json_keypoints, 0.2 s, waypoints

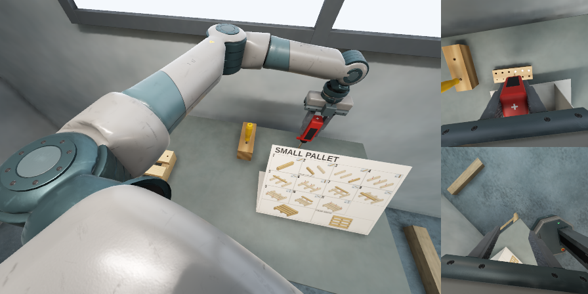R 418 -543 341, 0 0 -100, -91 41 0, 73. L 676 35 217, -1 0 -100, 41 -91 -1, 42. Base. Head 37 54. Camera 115 41 726, 47 36 -81, 61 -80 0
{"right": {"points": [418.2, -543.9, 461.2, 460.4, -562.2, 341.0, 375.7, -524.6, 341.3]}, "left": {"points": [676.6, 34.3, 337.4, 688.5, 6.6, 217.2, 663.1, 63.0, 217.6]}, "base": [0.0, 0.0, 0.000], "head": [0.650, 0.939]}

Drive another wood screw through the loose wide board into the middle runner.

{"right": {"points": [417.1, -542.6, 461.9, 460.0, -561.4, 342.1, 375.3, -523.8, 341.7]}, "left": {"points": [678.4, 32.6, 331.4, 688.8, 8.9, 211.4, 668.0, 56.4, 211.4]}, "base": [0.0, -0.4, -0.001], "head": [0.644, 0.939]}
